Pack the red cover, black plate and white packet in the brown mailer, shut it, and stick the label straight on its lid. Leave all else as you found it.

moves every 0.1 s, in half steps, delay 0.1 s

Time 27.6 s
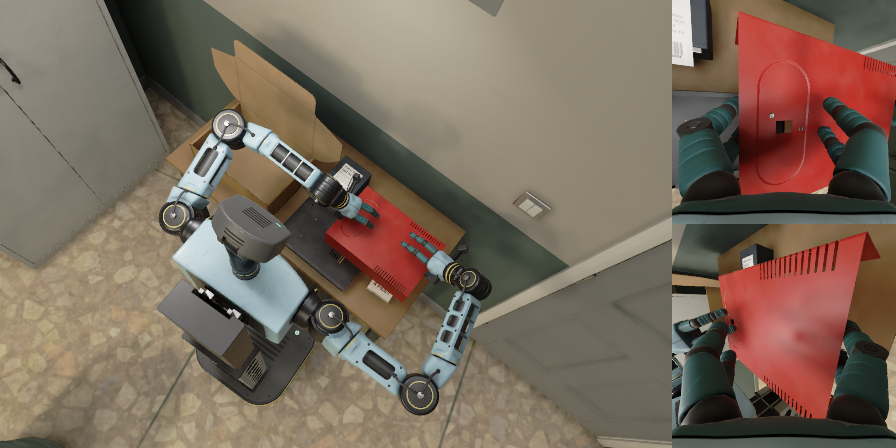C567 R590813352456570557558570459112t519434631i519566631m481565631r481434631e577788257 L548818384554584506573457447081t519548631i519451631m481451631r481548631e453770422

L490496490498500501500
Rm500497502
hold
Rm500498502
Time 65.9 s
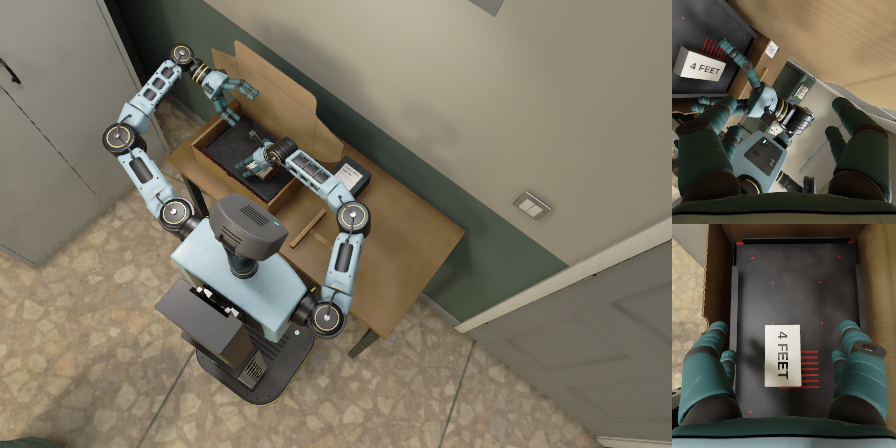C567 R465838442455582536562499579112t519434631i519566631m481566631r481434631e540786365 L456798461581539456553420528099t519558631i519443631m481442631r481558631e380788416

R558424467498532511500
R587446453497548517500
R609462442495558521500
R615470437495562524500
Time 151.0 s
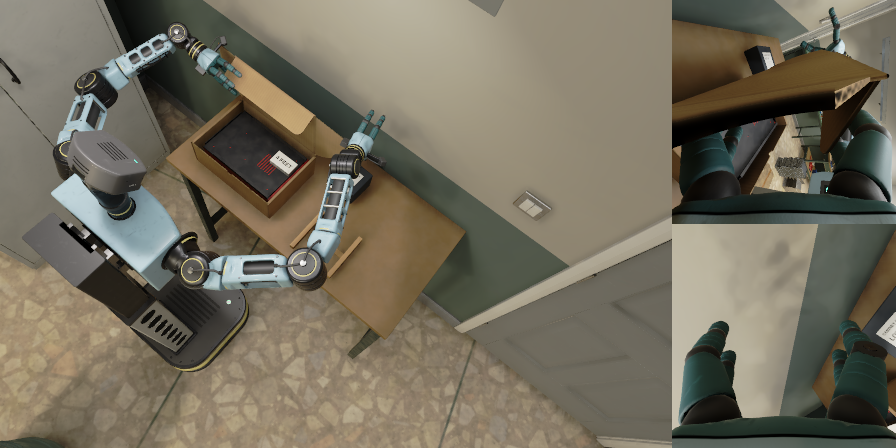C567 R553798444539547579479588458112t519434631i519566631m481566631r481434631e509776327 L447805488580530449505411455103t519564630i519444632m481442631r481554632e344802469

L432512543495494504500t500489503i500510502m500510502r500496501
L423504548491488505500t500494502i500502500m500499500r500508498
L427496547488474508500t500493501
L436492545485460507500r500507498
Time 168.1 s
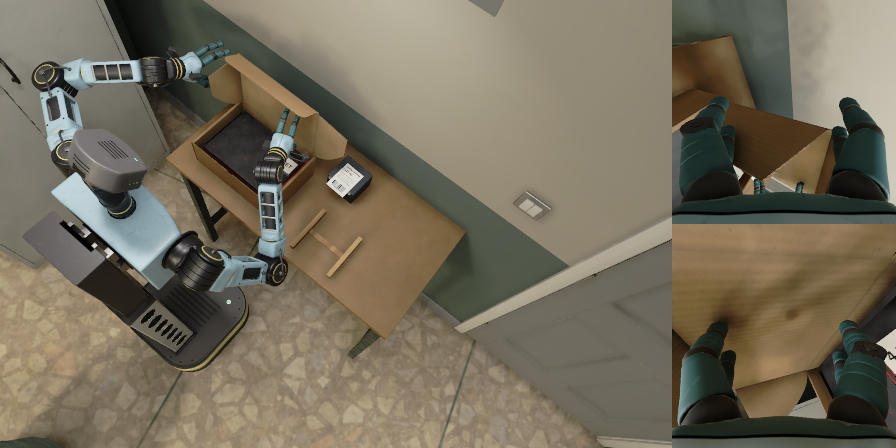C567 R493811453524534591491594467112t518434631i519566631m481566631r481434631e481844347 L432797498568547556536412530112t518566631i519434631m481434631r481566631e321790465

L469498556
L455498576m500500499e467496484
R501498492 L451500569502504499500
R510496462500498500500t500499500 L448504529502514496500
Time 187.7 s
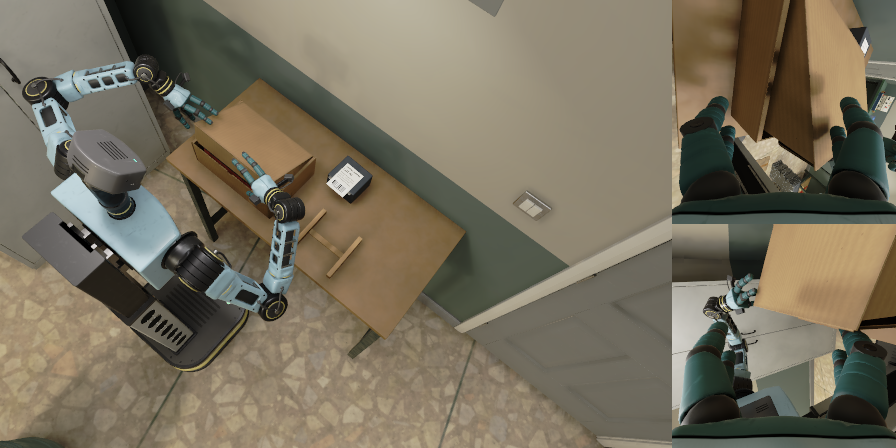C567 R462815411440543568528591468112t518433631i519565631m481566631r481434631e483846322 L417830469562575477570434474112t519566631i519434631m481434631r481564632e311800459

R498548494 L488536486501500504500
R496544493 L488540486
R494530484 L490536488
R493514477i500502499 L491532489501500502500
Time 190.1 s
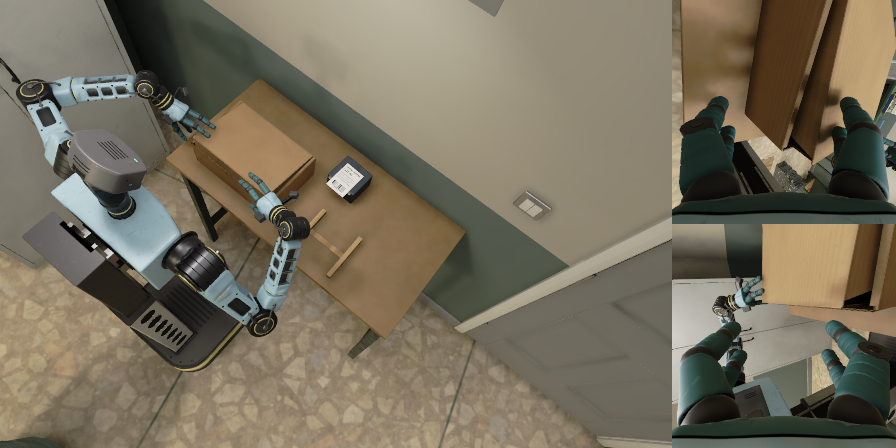C567 R468819399441542568528591468084t518450631i519550631m481551632r481449631e476847311 L413843465559577478573437474112t519566631i519434631m481434631r481566631e307800456

R532482464t500511500i500488500m500489500r500512500 L495528494r500495502
R531486468t500511500i500488500m500490500r500512500 L496530495
R529486469t500511500i500488500m500489500r500512500 L496530495
R528488471t500512500i500488500m500489500r500512500 L496530495501500502500
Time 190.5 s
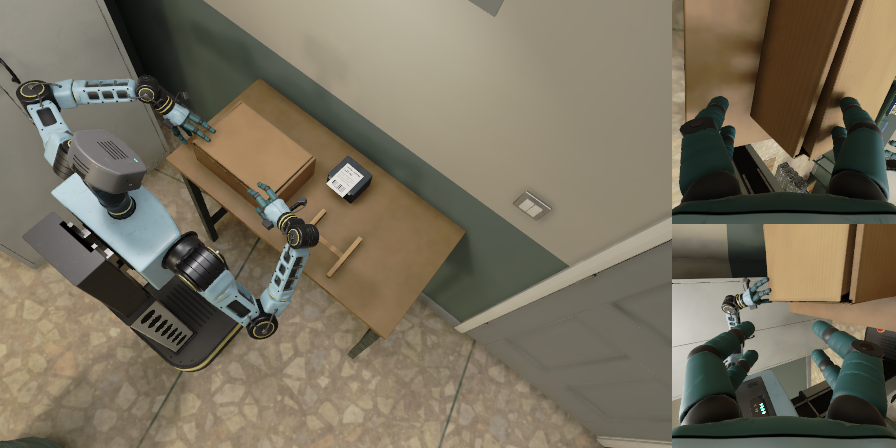C567 R473816393440542568528591468056t518464631i519536631m481539632r481463631e477846309 L413848464559578478573437473112t519566631i519434631m481434631r481566631e307801456

R539502484496512501500t500505500i500495500m500489500r500510500 L497520497
R560526508489538499500t500506500i500495500m500495500r500505500 L497508497
R580548534480560499500i500497500m500494500r500504500 L496480498501502502500
R590560546476574500500t500504499i500495499m500495499r500505499e488502484 L494446500t499499500r500497501
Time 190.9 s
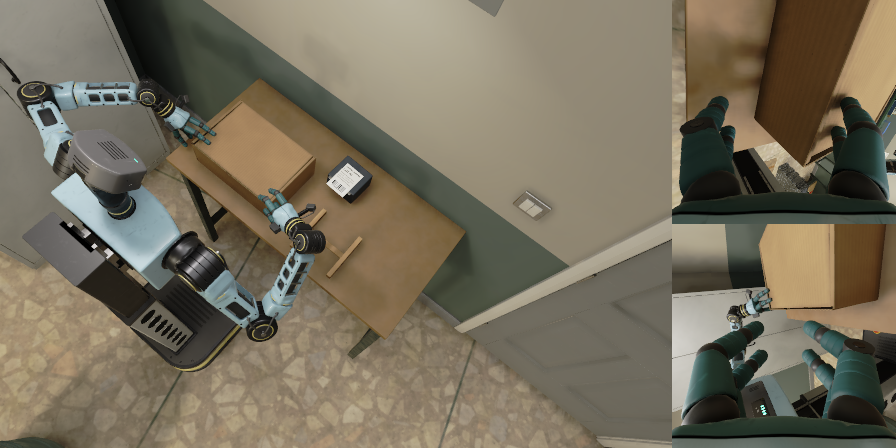C567 R482817392448545573523589462039t518473632i519527631m481529632r481473631e478845307 L412851464558578479574438473112t519567631i519434631m481434631r481565632e307802455

R591564550476576500500t500508498i500488497m500488497r500512497e494500490 L493412504r500499501
R593566552476578500500t500501500i500499500m500498500r500501500e499500496 L494392505r500503499
R593564552476578497500m500501500e510496505 L498388504
R593564552476580497500r500495501e519494518 L508398503
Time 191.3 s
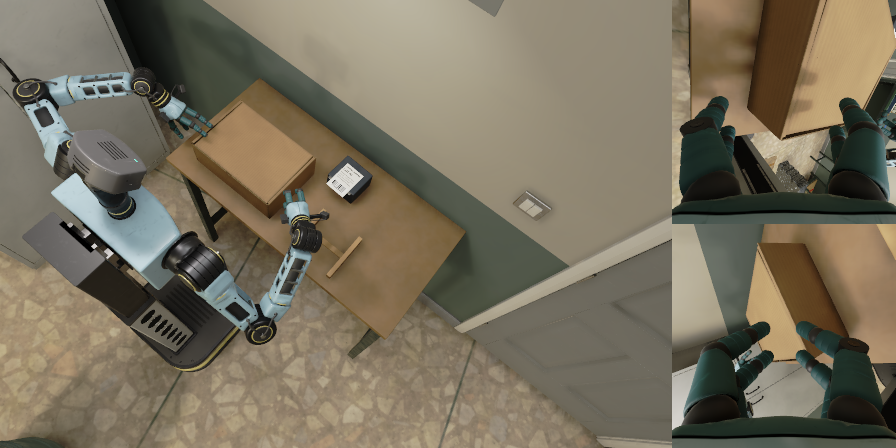C567 R498829401483556581502582443027t518477631i519521630m481522631r481479630e476845305 L411837465558579479574439472112t518566631i519434631m481434631r481564632e306799455

R593564552476580497500e525496534 L531420502r500502499
R593564555476580497500e530498553 L559448501500502500500
R594564556476578497500i500501500e533500575 L584472499500504500500e590530549
R595564558475578498500e529502594 L599490498e603528545
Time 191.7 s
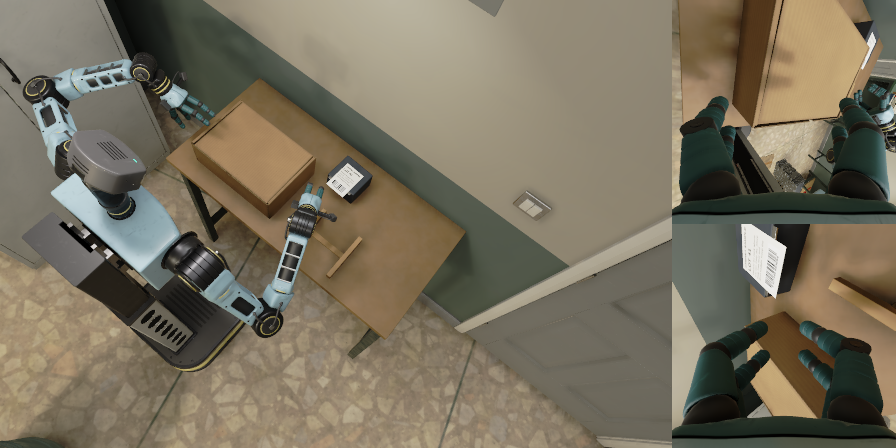C567 R516840410519568571474573437033t518476631i519524631m481525631r481475631e480844310 L417824465557579478574439472112t518566631i519434631m481434631r481566631e312800459

R578552547479566497500 L606496498502504499500
R545528527 L608500496502504499500
R515510508495518497500 L608498496503504497500
L608498493503504497500
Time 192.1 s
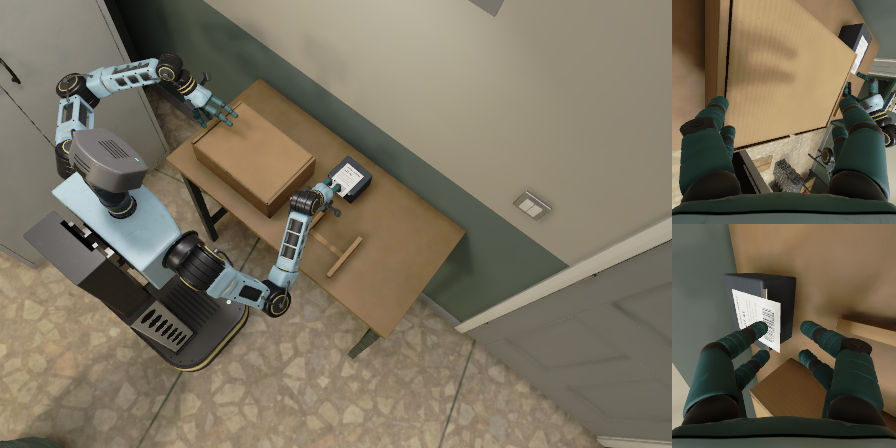C567 R528849417540575553454566441033t518476631i519525631m481525631r481475631e484844324 L436823466556579476573439470112t518566631i519434631m481434631r481566631e330804467

L608500493503504497500
R499498498 L608500496
L609500498500502497500
L609500498500504497500
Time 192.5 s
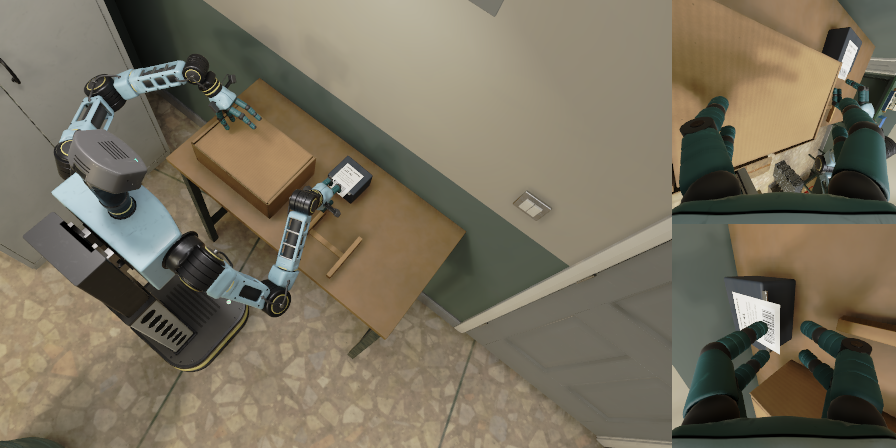C567 R528849417541575552453567442033t518476631i519525631m481525631r481475631e484844324 L455823465556579476572439467112t518566631i519434631m481434631r481566631e350805469

L608500496
L606500498503504497500
L606500498
L608500499503502497500
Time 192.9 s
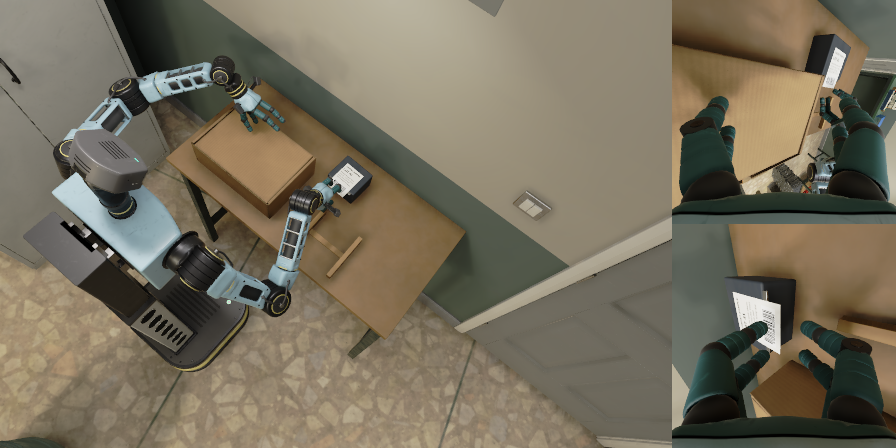C567 R528849417542575552453567442033t518476631i519525631m481525631r481475631e484844324 L474823465555579474571439465112t518566631i519434631m481434631r481566631e369803466

L588500498503502497500
L552500499
hold
L500500503
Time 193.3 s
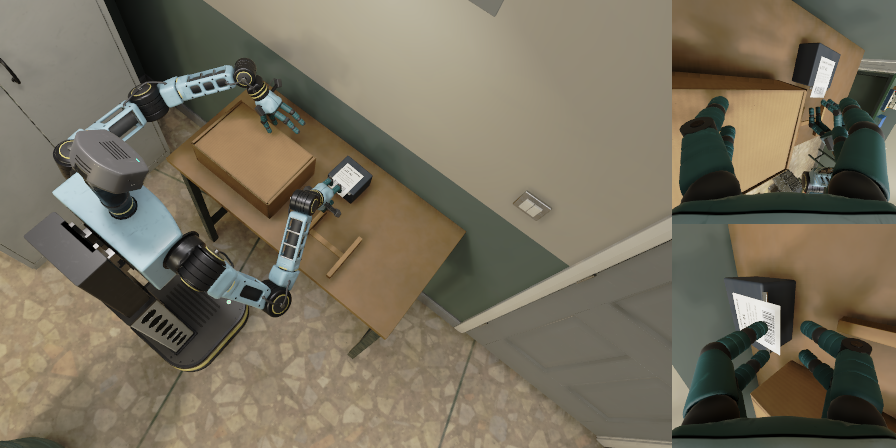C567 R529849417541575552453566442033t518476631i519525631m481525631r481475631e484844324 L488823464555579474570439464112t518566631i519434631m481434631r481566631e385799460

hold
hold
hold
hold
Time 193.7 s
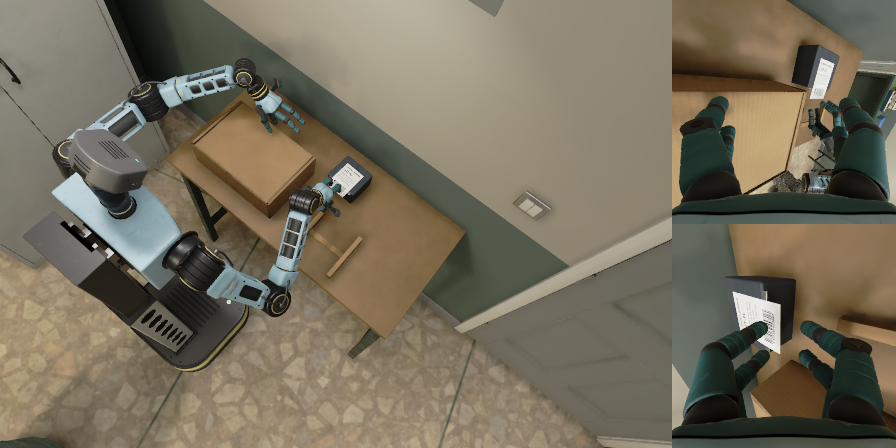C567 R528849417541575552453567442033t518476631i519525631m481525631r481475631e484844324 L488823465556579474570438464112t518566631i519434631m481434631r481566631e385799460

R497498500 L496498501
R496498501
hold
hold
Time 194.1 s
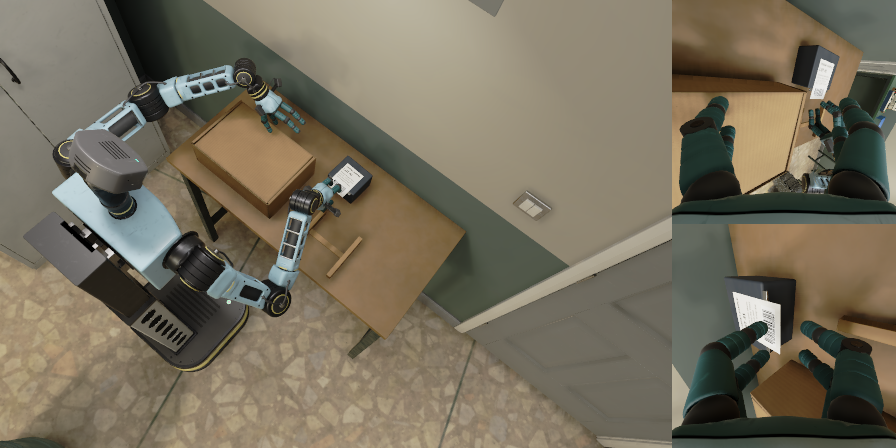C567 R528849417541575552453567442033t518476631i519525631m481525631r481475631e484844324 L488823465556579474570438464112t518566631i519434631m481434631r481566631e385799460

hold
R505510512500502500500t500506500i500495500m500495500r500505500e510494505
R513520524500504500500e516488510
R519524531500506500500t500506500i500495500e517488517
R522516531t500506500i500495500m500495500r500505500
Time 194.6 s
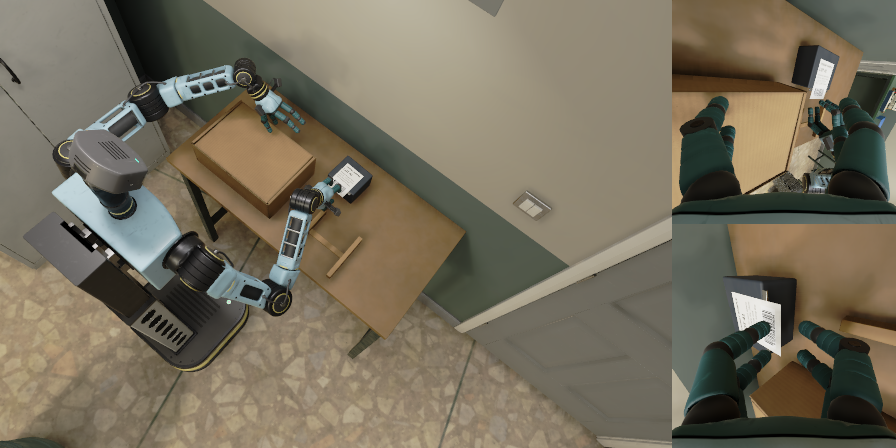C567 R529850419542575552453566442026t518480631i519522631m481522631r481478631e486844325 L488823465556579474570438464112t518566631i519434631m481434631r481566631e385799460

R521510530t500506500i500495500m500496500r500505500
R519504525502500499500t500506500i500495500m500496500r500505500e514488522
R513498518t500506500i500495500m500496500r500505500e518484511
R507494508t500506500i500495500m500496500r500505500e520482501
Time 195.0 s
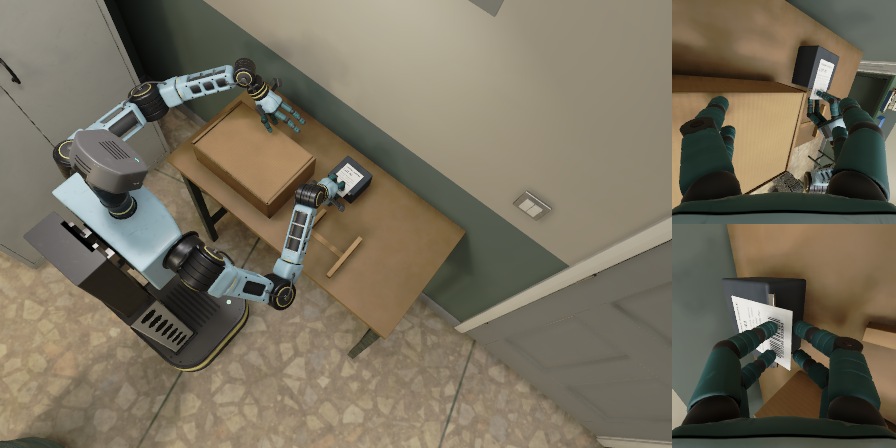C567 R533853424543575551452566443014t518487631i519516631m481517631r481483631e488842329 L488823465556579474570438464112t518566631i519434631m481434631r481566631e385799460

R500492503t500501500i500495500m500496500r500505500
R498492501m500496500r500505500
R500492503i500499499m500496500r500505500
R500490503m500496500r500505500
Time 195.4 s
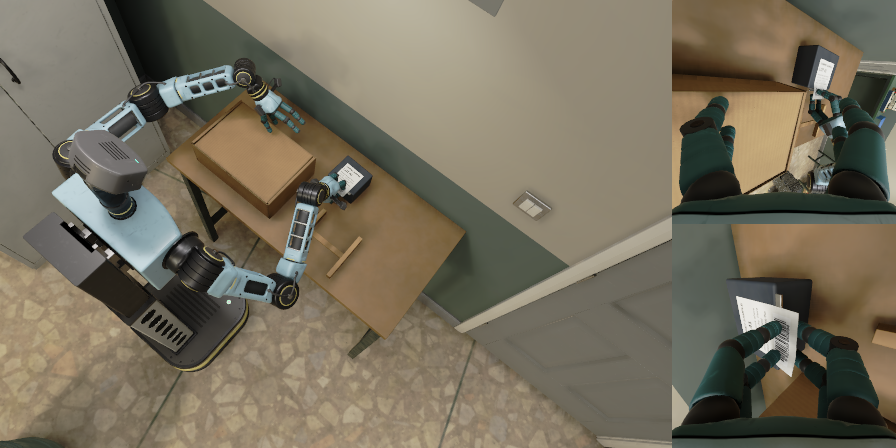C567 R534852425543574551452567443008t518490631i519514631m481513631r481489631e490840329 L487823465556579474570438464112t518566631i519434631m481434631r481566631e385799460

Rm500495500r500505500
Rt500502500i500499500m500499500r500501500
Rt500506498i500493498m500494497r500506497
Rt500509496i500487495m500488494r500512494
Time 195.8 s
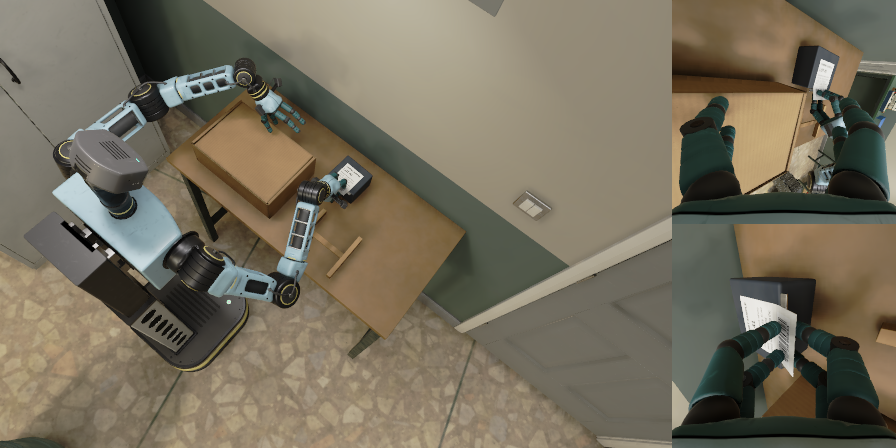C567 R535851426543574551452567443007t518490631i519513631m481510631r481493631e491839329 L488823465556579474570438464112t518566631i519434631m481434631r481566631e385799460

Rt500510495i500485494m500485493r500515492
Ri500489495m500487493
R496490498m500488494
R497482497t500507497i500491496
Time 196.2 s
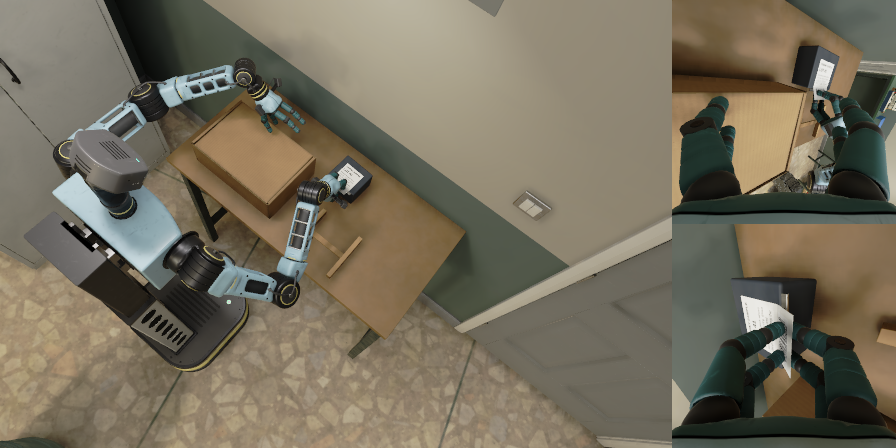C567 R535851426543574551452567443000t518494630i519507629m481507630r481494630e491839329 L488823465556579474570438464112t518566631i519434631m481434631r481566631e385799460

R496466495
R495454497
R495438497
R497428500
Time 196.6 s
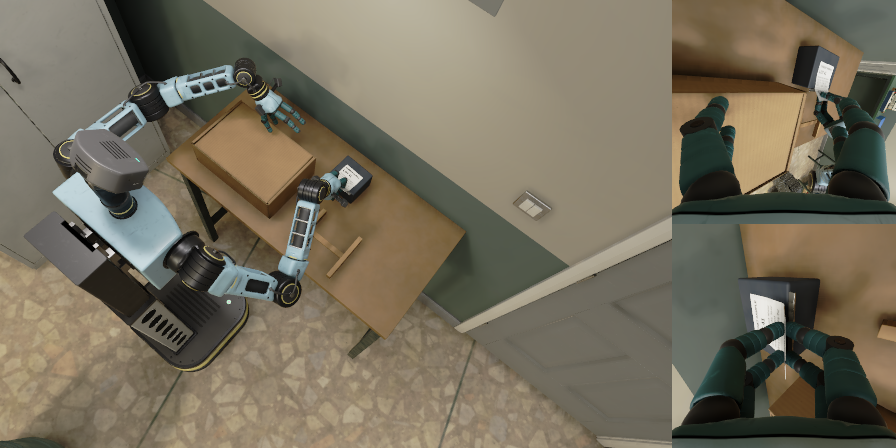C567 R535847425543574551452567443000t518495630i519507629m481506629r481495630e492838330 L488823465556579474570438464112t518566631i519434631m481434631r481566631e385799460

R500410500
R498396501e532454533
R491390502e536444532
R478394506e538436528
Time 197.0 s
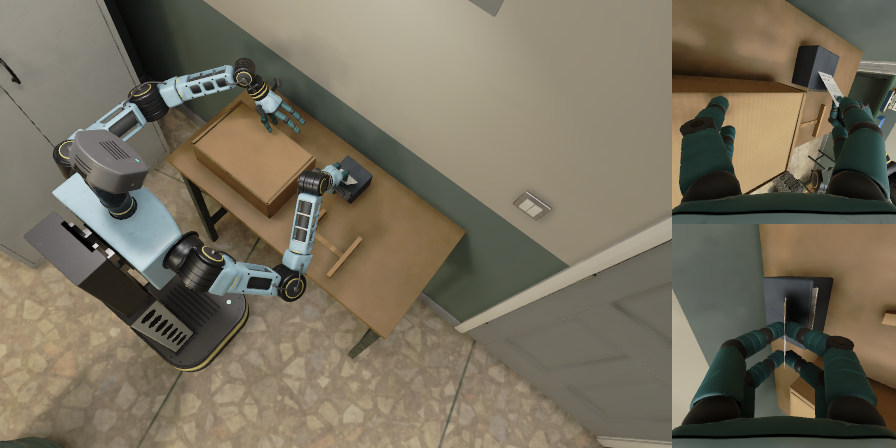C567 R535833426543574551452567443000t518495630i519507629m481506629r481495630e496833334 L488823465556579474570438464112t518566631i519434631m481434631r481566631e385799460

R458412513e535438525
R439432518500498500500e530440522
R416456528e523448523
R395474535e515456529
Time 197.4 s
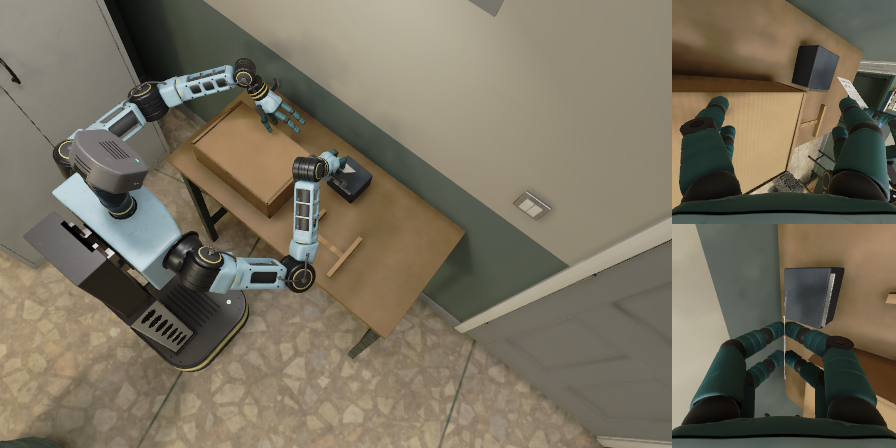C567 R529817427543574551452567443000t518495630i519507629m481506629r481495630e502822339 L488823465556579474570438464112t518566631i519434631m481434631r481566631e385799460

R381488540500498500500e512458538
R374496544e510454542
R372500545e506448550
R371500543500496503500e500444558
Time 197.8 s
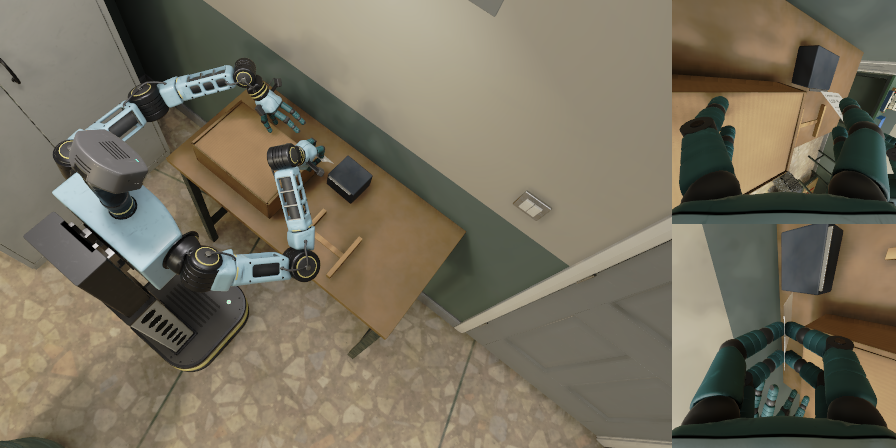C567 R511814434543574551453567443000t518495630i519507629m481506629r481495630e504814344 L488823465556579474570438464112t518566631i519434631m481434631r481566631e385799460

R371500543e491448569
R372500542m500490495r500514492e483444575
R379502541e479444574
R387504537500496500500e474446570
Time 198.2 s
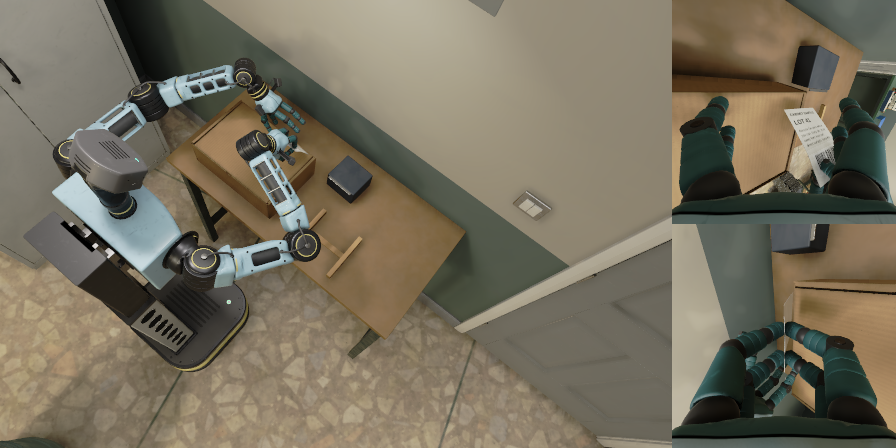C567 R489814442542574552453567442000t518495630i519507629m481506629r481495630e504805355 L488823465556579474570438464112t518566631i519434631m481434631r481566631e385799460

R398508533e472456562
R409510529e471462555
R419512526e468464552
R427512523e467478547
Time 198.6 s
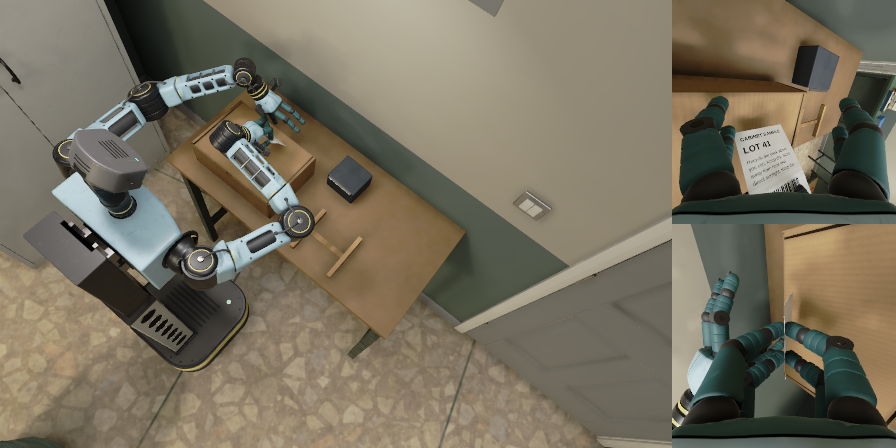C567 R471815448542574552454567442000t518495630i519507629m481507629r481495630e499796367 L487823465556579474570438464112t518566631i519434631m481434631r481566631e385798460

R451508516e475490532
Re488498516
hold
hold
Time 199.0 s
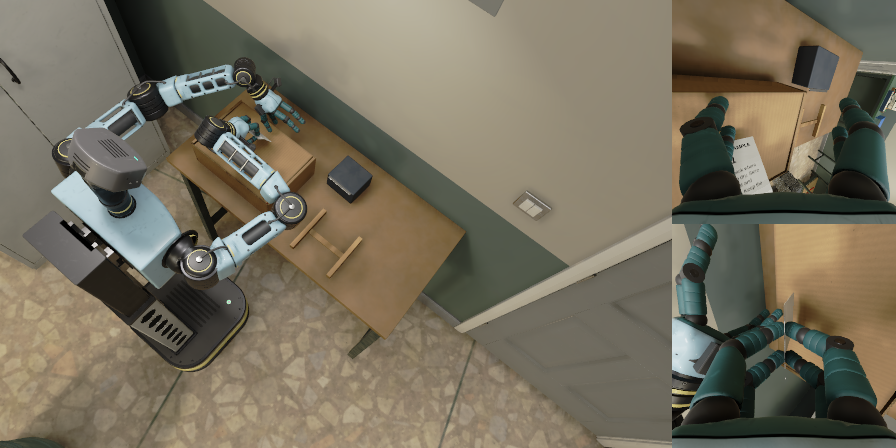C567 R462817452542574552454567442000t518495630i519507629m481507629r481495630e494793373 L487823465556579474570438464112t518566631i519434631m481434631r481566631e384798460

R500498497
R497502497
R497520497501500502500
R496540495503500503500
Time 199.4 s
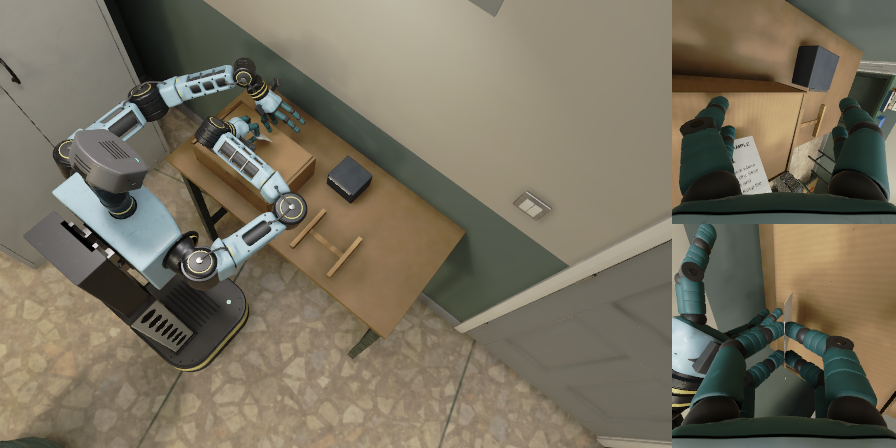C567 R462817451541574552454567442000t518495630i519507629m481507629r481495630e494793373 L487823465556579474570438464112t518566631i519434631m481434631r481566631e385799460

R495550491
R491546487
R487540482
R483536480
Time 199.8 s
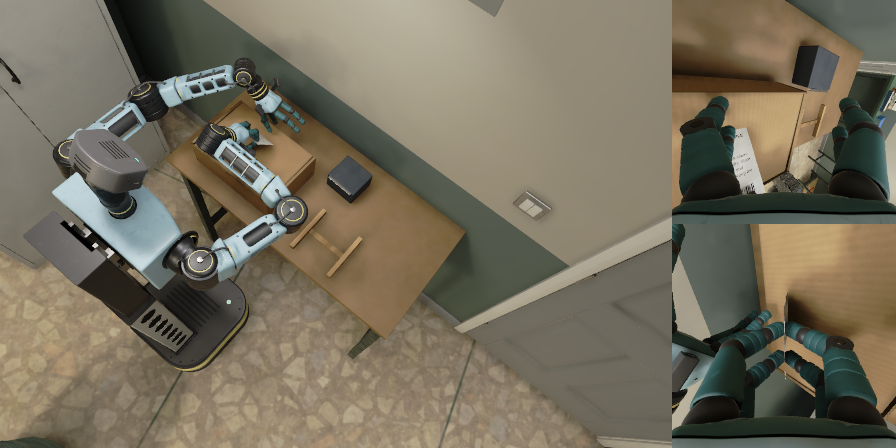C567 R461824451541574553453567442000t518495630i519507629m481507629r481495630e495797372 L487823465556579474570438464112t518566631i519434631m481434631r481566631e385799460

R482536479
R483536480 L496500495
R486536481 L484506479498500501500
R488538484 L470512462497500503500
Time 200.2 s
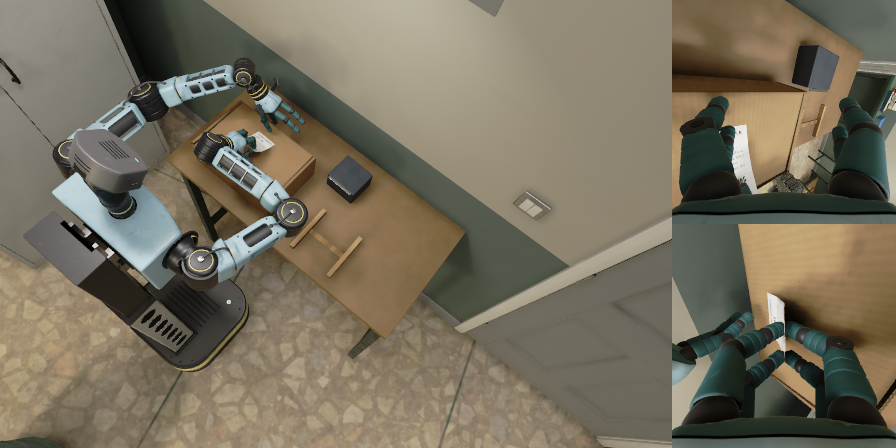C567 R459831447541574553453567442000t518495630i519507629m481507629r481495630e495800371 L487823465556579474570438464112t518566631i519434631m481434631r481566631e385799460

R487536485e502506496 L458516449495500504500
R490534488e503492497 L456518446494500502500
R492522491e503484500 L462520451494502502500
L469524458495502504500
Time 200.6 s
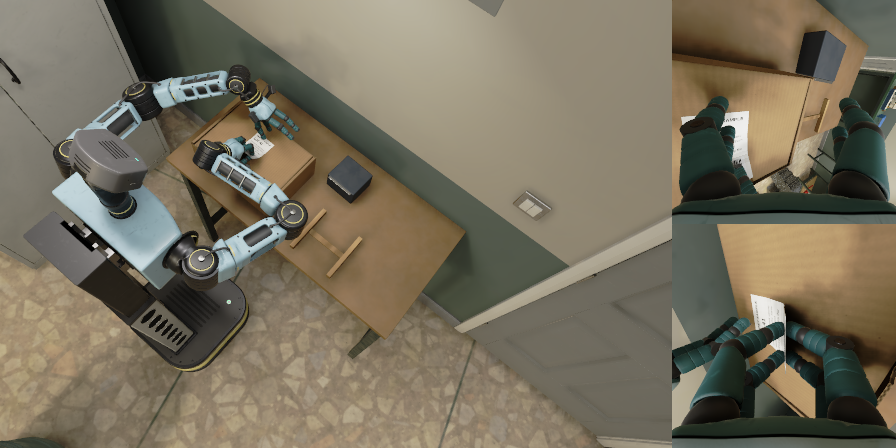C567 R457837445541574553453567443000t518495630i519507629m481507629r481495630e495802370 L482826458555579473571439465112t518566631i519434631m481434631r481566631e378802463

L479524473
L488526486
L495520494
L497516497502500499500
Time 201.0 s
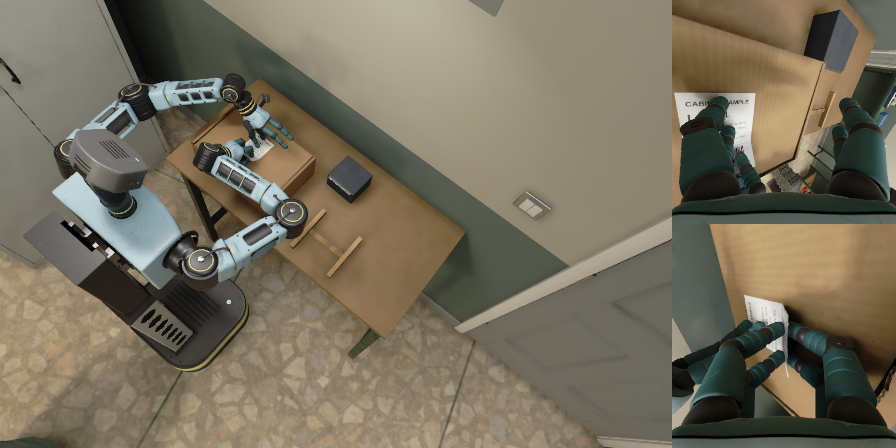C567 R457839445541574553453567442000t518495630i519507629m481507629r481495630e496800371 L478830453554579471572439466112t518566631i519435631m481434631r481566631e374806464

L498514494503500495500i500498500
L499512493506500492500i500497499
L498512491508500488500i500496499
L498512491508500488500i500496499
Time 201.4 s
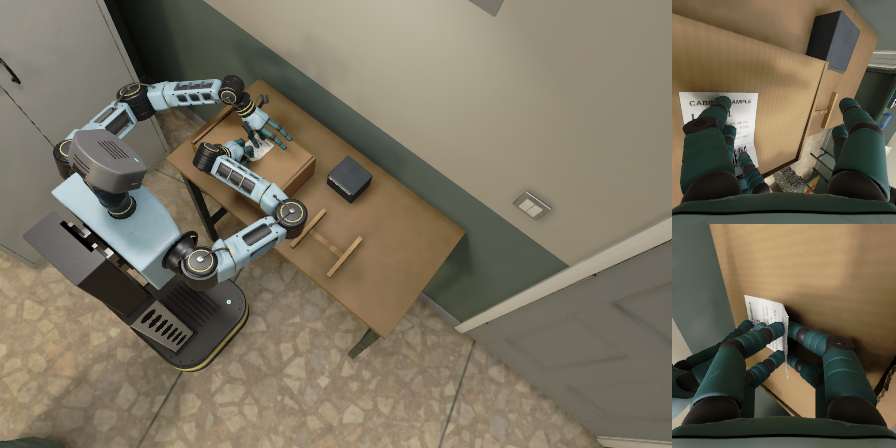C567 R457839445541574553453567442000t518495630i519507629m481507629r481495630e496800371 L477830453554580474571440464112t518566631i519436632m481435631r481566631e373806464

L499514493506500489500i500499500
Lm500497499
hold
Li500501500m500496499
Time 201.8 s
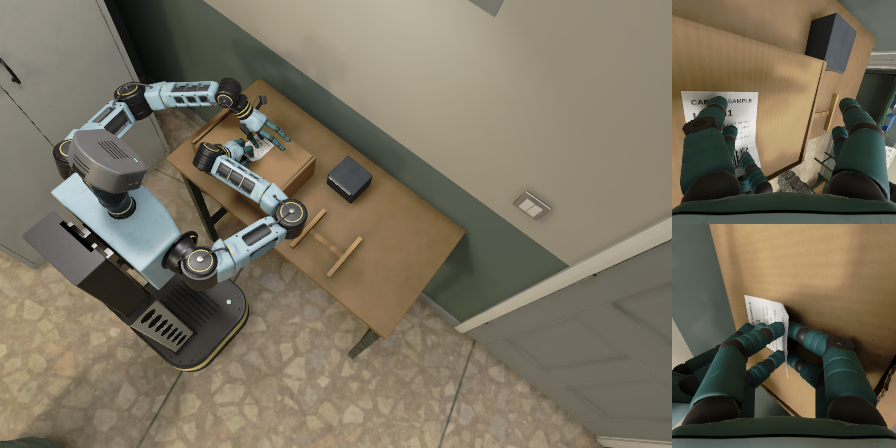C567 R457839445541574553453567442000t518495630i519507629m481507629r481495630e496800371 L476830452556580478569440460112t518566631i519433631m481436632r481566631e372806465

hold
Rt500505497i500494497m500492496r500510494 Lm500495499
Rt500502499i500498499m500497499r500504498
R497494497t500499500i500501500m500501500r500499500 L505514496496500493500m500494498
R497492497t500497500i500503500m500503500r500497500 L505516496495500494500
Rt500495500i500505500m500505500r500495500 Lm500494498
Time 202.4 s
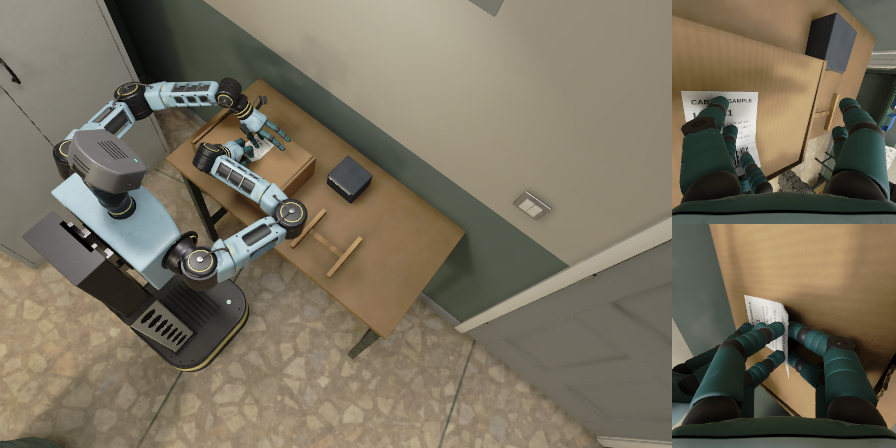C567 R456839445541574553453567442000t518493630i519508629m481508630r481494630e496800371 L477830452556580477569440460112t518566631i519434631m481436632r481566631e372806465

R497490497t500488501i500512501m500512500r500488501 L503516497496498495500m500494498
Rm500513500r500489501 Lm500493497
R497490497i500506502m500512500
R496490495i500502501m500509499
